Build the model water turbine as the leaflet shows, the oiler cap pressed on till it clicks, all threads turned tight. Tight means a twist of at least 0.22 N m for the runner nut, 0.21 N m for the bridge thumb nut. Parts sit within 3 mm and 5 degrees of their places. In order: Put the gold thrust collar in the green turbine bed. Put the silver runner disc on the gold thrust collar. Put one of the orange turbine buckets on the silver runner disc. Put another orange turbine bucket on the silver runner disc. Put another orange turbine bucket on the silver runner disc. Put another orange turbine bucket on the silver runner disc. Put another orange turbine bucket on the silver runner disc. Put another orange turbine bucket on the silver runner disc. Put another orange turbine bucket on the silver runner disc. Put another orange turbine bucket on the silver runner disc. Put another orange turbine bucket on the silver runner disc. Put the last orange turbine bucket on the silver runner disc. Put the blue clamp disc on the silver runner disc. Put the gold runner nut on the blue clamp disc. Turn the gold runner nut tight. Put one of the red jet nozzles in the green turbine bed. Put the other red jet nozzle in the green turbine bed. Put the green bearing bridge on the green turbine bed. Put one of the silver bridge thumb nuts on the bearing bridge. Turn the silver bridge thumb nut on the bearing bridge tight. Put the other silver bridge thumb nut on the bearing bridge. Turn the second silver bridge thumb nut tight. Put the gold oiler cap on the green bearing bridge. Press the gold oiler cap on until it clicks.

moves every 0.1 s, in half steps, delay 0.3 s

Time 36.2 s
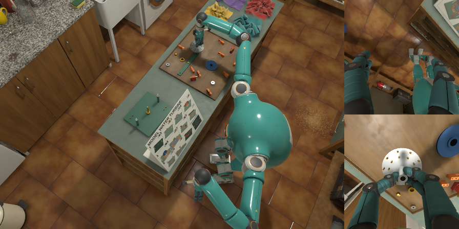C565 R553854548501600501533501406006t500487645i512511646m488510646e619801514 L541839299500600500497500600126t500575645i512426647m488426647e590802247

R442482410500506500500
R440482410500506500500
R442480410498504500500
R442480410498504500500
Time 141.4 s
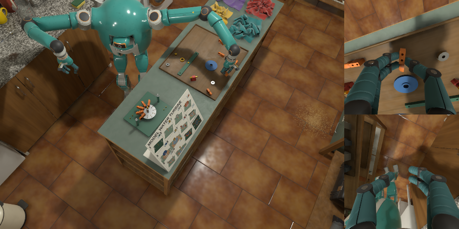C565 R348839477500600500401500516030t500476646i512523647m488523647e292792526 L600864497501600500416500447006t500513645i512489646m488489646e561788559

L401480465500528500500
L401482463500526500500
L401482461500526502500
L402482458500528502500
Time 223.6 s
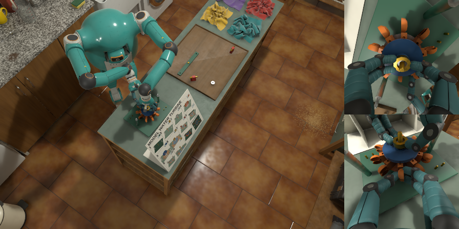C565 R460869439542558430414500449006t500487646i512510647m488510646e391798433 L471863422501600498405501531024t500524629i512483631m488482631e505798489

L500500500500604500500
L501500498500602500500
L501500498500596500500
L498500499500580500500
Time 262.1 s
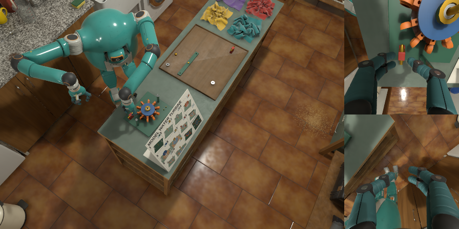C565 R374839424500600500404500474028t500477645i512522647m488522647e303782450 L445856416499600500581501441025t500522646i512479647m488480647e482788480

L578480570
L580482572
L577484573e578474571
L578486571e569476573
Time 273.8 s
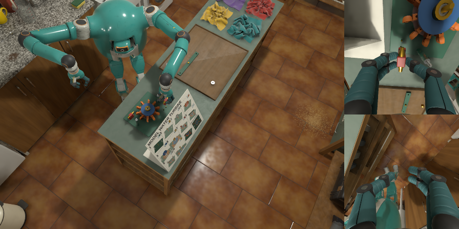C565 R368839452500600500400500490028t500477645i512522647m488522647e303781490 L498856431500600500417500556013t500514645i512485647m488484646e522792502

L500516502
L500504500
L500500500
hold
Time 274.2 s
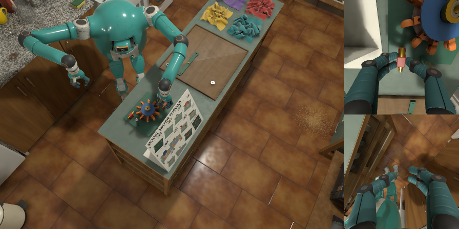C565 R368839452500600500400500490028t500477645i512522647m488522647e303781490 L498863430500600500418501557013t500514645i512485647m488484646e522796501

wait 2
L500504500498502498500
L500510500496502498500
L500514500
L500514500
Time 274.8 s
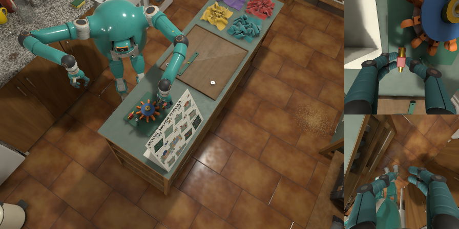C565 R368839452500600500400500490028t500477645i512522647m488522647e303781490 L498863430501600499418502557013t500514645i512485647m488484646e522796501

L500518500e498500498
L500518500
L498510500
L500502500
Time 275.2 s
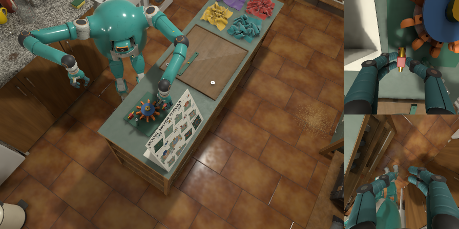C565 R368839452500600500400500490028t500477645i512522647m488522647e303782490 L498866430502600498418503557012t500514645i512485647m488484646e522797501

L500502500
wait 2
Lt500494498i500506498m500505498
L500500500t500501500i500501500m500501500
L500498500t500502500i500499500m500499500
L500496500t500502500i500497500m500497500
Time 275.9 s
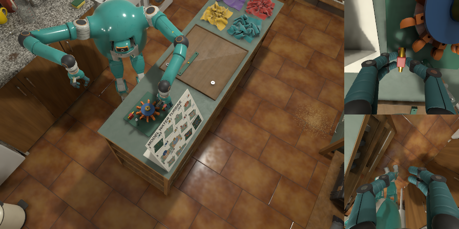C565 R368839452500600500400500490028t500477645i512522647m488522647e303782490 L498868430502600498418503557014t500515646i512485647m488484646e522797501

L500486500t500503500i500496500m500496500
L500476500t500503500i500496500m500496500
L500480500t500504500m500498500
hold
hold
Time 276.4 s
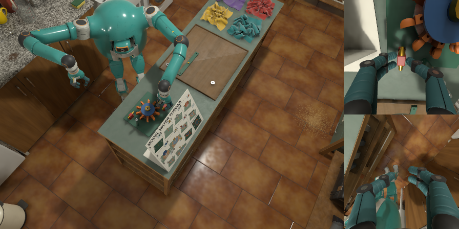C565 R368839452500600500400500490028t500477645i512522647m488522647e303782490 L498865430502600498418503557021t500519646i512481647m488480647e522796501

hold
L500478500t500504500i500497500m500497500
L502456502t500512500i500488500m500488500
L507434515t500514500i500486500m500486500
L513430533
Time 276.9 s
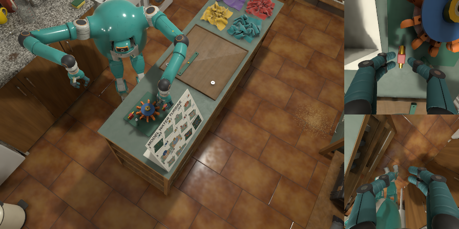C565 R368839452500600500400500490028t500477645i512522647m488522647e303782490 L498864430502600498418502557025t500522646i512479647m488479647e522795501

L528456559
L540492584
L545510595502500500500
L545512595
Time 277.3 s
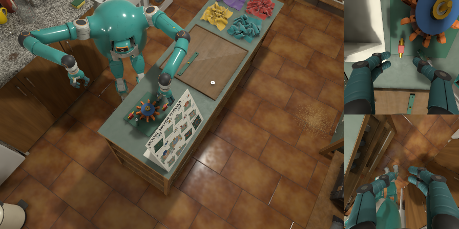C565 R368839452500600500400500490028t500477645i512522647m488522647e303782490 L500850435502600497418503557052t500535646i512466647m488466647e528787508

L543514593
L543514593e550492585
L545514595
L543514595
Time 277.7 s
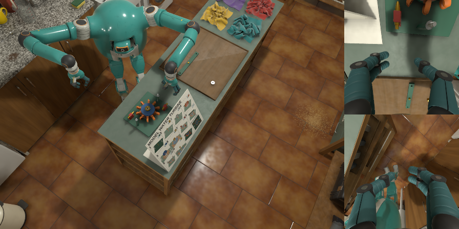C565 R368839452500600500400500490028t500477645i512522647m488522647e303782490 L510851456502600497418503557054t500536646i512465647m488465647e543786526

L543516595504500500500
L543514595
L543514593
L545514593502500502500
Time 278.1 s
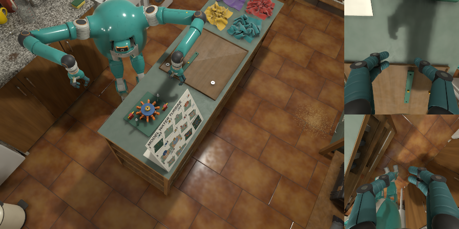C565 R368839452500600500400500490028t500477645i512522647m488522647e303781490 L519855477502600498418503557054t500536646i512465647m488465647e552785547

L545514595
L543514595
L541512591
L538512584e483504595
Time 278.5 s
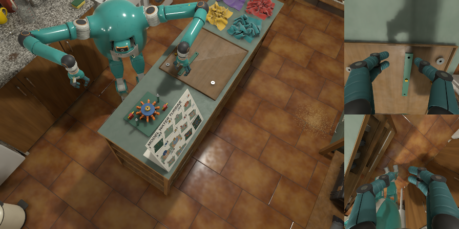C565 R368839452500600500400500490028t500477645i512522647m488522647e303781490 L529858498501600499418502557054t500536646i512465647m488465647e555786570

L533514572e480506580
L526516557e482506561
L517518536502500500500
L508518517
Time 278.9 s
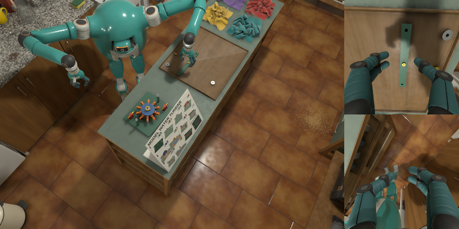C565 R368839452500600500400500490028t500477645i512522647m488522647e303782490 L537860517501600499418501558054t500536646i512465647m488465647e551786591

hold
L502504502
hold
hold
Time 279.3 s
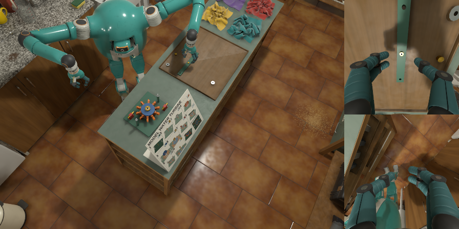C565 R368839452500600500400500490028t500477645i512522647m488522647e303781490 L541864524501600500418501558054t500536646i512465647m488465647e550787596

hold
L500512498t500495500i500506500m500505500
L500524498
L500534500t500495500i500506500m500505500
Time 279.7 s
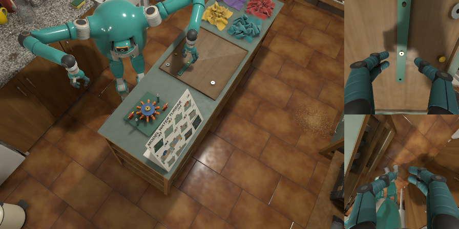C565 R368839452500600500400500490028t500477645i512522647m488522647e303781490 L541864525501600500418501558054t500536646i512465647m488465647e550787596

L500536500t500494500i500506500m500505500
L500536500500500502500t500494500i500506500m500505500
L500530498t500494500i500506500m500505500
L500524500t500494500i500506500m500505500
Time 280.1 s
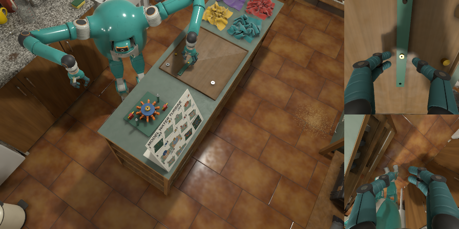C565 R368839452500600500400500490028t500477645i512522647m488522647e303781490 L541871525501600500418501558042t500530646i512472647m488470647e551787594

L500516500t500494500i500507500m500505500
L500508500t500494500i500507500m500505500
L498508502t500499500i500506500m500505500
Li500507500m500505500
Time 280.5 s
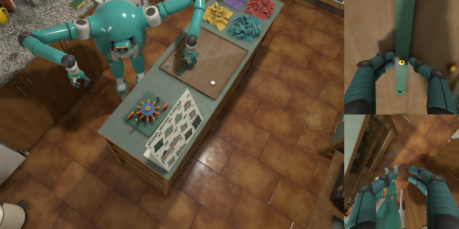C565 R368839452500600500400500490028t500477645i512522647m488522647e303781490 L541876524500600500418500558029t500524646i512478647m488476647e551787592

Li500502499m500505500
Lt500494498i500504498m500502499
Lt500487496i500508497m500506498
L498504502t500481494i500512496m500511496
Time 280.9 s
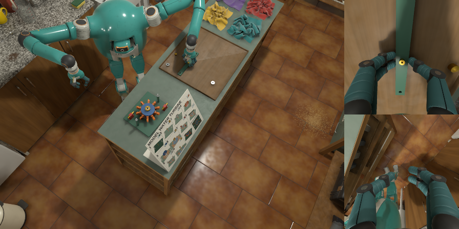C565 R368839452500600500400500490028t500477645i512522647m488522647e303781490 L541876524500600499418501558026t500524646i512480647m488481647e551787592

L498486500t500482494i500513496m500512496
L495462493
L481438470
L463430446
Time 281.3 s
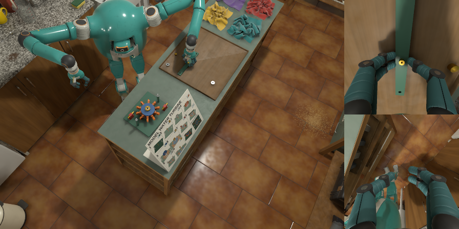C565 R368839452500600500400500490028t500477645i512522647m488522647e303782490 L541875524500600500418500558022t500520645i512480647m488480646e551787592

L449442429
L442454418500502500500
L442460414
L442462414
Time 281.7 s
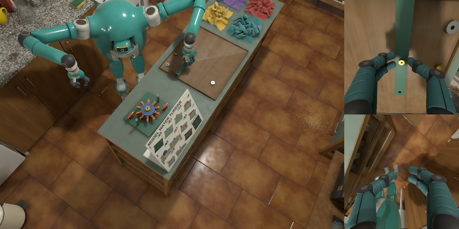C565 R368839452500600500400500490028t500477645i512522647m488522647e303781490 L534862514500600500418500558022t500520645i512481647m488481646e553786584

L440462414e493490391
L440462416e484484396
L440460414e476480399
L440462414e470486401
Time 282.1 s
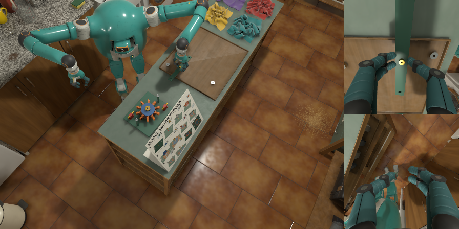C565 R368839452500600500400500490028t500477645i512522647m488522647e303782490 L521854495500600500419500558022t500520645i512481647m488481646e554785561

L440468414e462490400
L438474411498502498500e455490403
L438482411e447492406
L437488409
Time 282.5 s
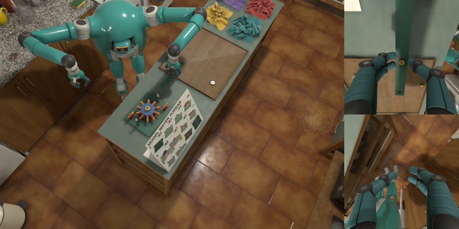C565 R368839452500600500400500490028t500477645i512522647m488522647e303782490 L507846475500600500419500558022t500520645i512481647m488481646e548782538

L437492409
L437494409
L437494409
L437494409
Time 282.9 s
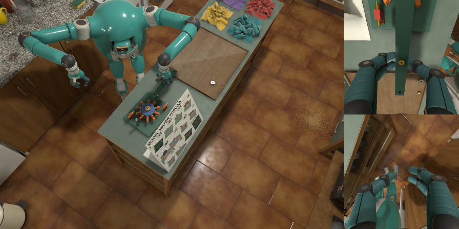C565 R368839452500600500400500490028t500477645i512522647m488522647e303782490 L494843455501600500419501559022t500520645i512481647m488481646e535781517

L438496411
L442496416498502502500
L449502427
L460508442
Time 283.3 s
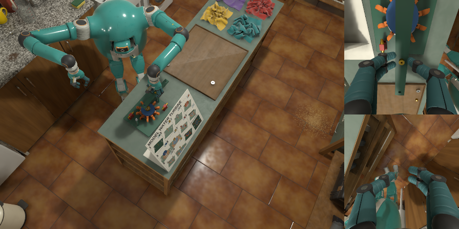C565 R368839452500600500400500490028t500477645i512522647m488522647e303782490 L480842435501600500419500559022t500520645i512481647m488481646e516784500

L477518464
L492522483
L499514494
hold
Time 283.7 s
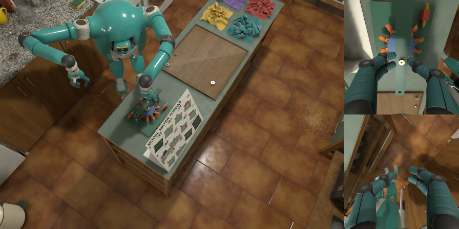C565 R368839452500600500400500490028t500477645i512522647m488522647e303782490 L471844423500600500420500559022t500520645i512481647m488481646e499789492

L500500500498500500500
hold
L502498500
hold
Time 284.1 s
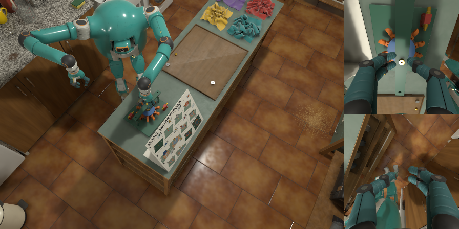C565 R368839452500600500400500490028t500477645i512522647m488522647e303782490 L470846422500600499420501559022t500520645i512481647m488481646e499790492

hold
hold
L500506500t500484494i500514495m500513495
L502514500502500498500
L502520500
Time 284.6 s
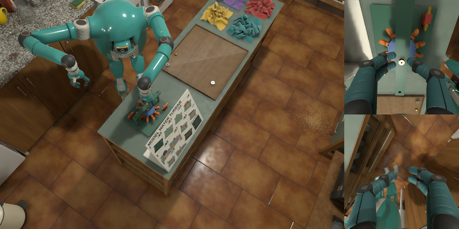C565 R368839452500600500400500490028t500477645i512522647m488522647e303782490 L471846422500600499420501559022t500520645i512481647m488481646e499790492

L500522500
L500526500
L500526500
L500516500
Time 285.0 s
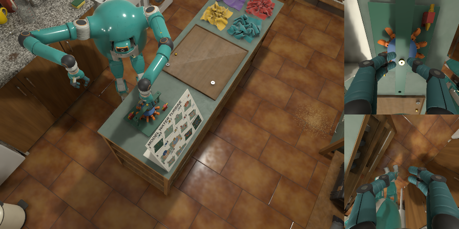C565 R368839452500600500400500490028t500477645i512522647m488522647e303782490 L471850422501600500420501559022t500520645i512481647m488481646e499792491

hold
hold
hold
hold
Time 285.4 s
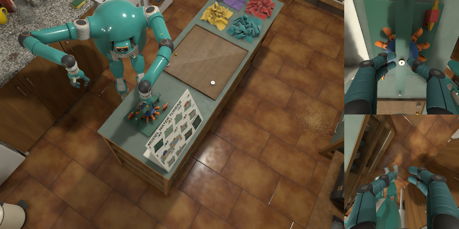C565 R368839452500600500400500490028t500477645i512522647m488522647e303782490 L471853422501600499420501559024t500522646i512480647m488480646e499793491

Lt500492497i500507498m500506498
Lt500499500i500501500m500501500
Lt500501500i500498500m500499500
L500496500t500502500i500497500m500497500
L500486500t500503500i500496500m500496500
L500476500t500503500i500496500m500496500
L500480500t500503500
hold
Lm500499500
hold
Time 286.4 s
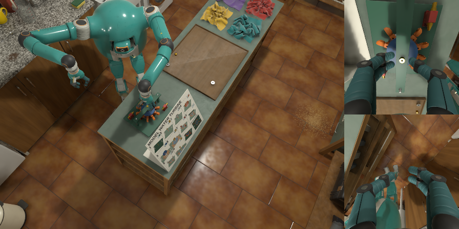C565 R368839452500600500400500490028t500477645i512522647m488522647e303782490 L471850422501600500420501559032t500525646i512476647m488476647e499792491

L500498502t500503500i500496500m500496500
L507484509500494500500t500506500i500493500m500493500e511482509
L520470522500486500500
L544474547500472500500
L563488571500458502500
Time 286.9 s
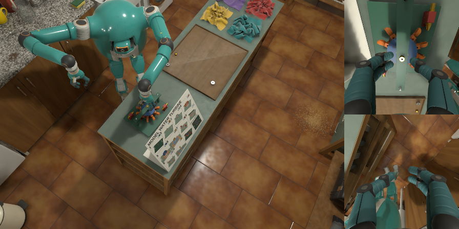C565 R368839452500600500400500490028t500477645i512522647m488522647e303782490 L471849422501600500419501559037t500528646i512473647m488473647e500790492

L574494580500452502500
L576496582502450500500
L578502580502448500500
L579504574502448500500e575484576
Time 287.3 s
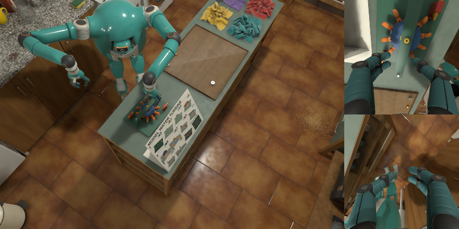C565 R368839452500600500400500490028t500477645i512522647m488522647e303782490 L481845434500600499407501538047t500532646i512468647m488468647e519784502

L586512569502448500500e565490573
L588514563502448500500e559496574
L593520559500448500500
L593520555500448500500
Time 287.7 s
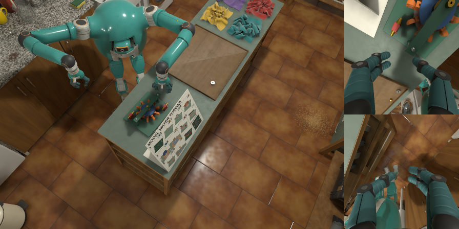C565 R368839452500600500400500490028t500477645i512522647m488522647e303782490 L499845451500600499400500499047t500532646i512468647m488468647e536781519

L593520552502448500500
L596518548502448500500
L598518544500448500500
L601520540500448500500
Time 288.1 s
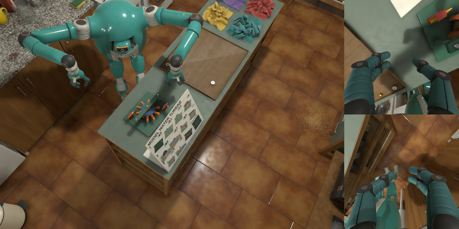C565 R368839452500600500400500490028t500477645i512522647m488522647e303782490 L519849464500600499408500460047t500532646i512468647m488468647e547783535

L601518534500448500500e516506546
L603520532500448498500e510502537
L604518526500450498500
L604520522500450500500
